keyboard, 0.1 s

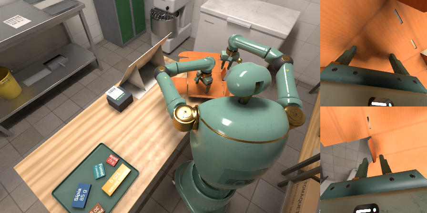R 459 833 943, 0 100 -1, -99 0 12, 33. L 287 897 815, 1 100 1, -47 0 88, 96. Base. Camera 911, 0 81 59, 100 0 0

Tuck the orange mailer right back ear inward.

R> a1 f8
